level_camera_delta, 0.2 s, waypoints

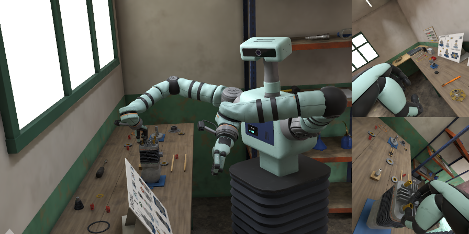R -205 665 1858, 0 100 1, 52 -1 85, 0, tips 14 30 90, 15 48 92, 5 38 53. L 71 473 1020, -31 91 -28, 0 30 95, 13, tips 14 -21 91, 14 -57 91, 6 -36 62. Base. Camera 886, -2 28 96, 100 7 0

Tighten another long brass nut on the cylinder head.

R500502499500507501499t504519488i505481486m500500501 L499500500500500500501t501501500i500500500m500500500 B500500500
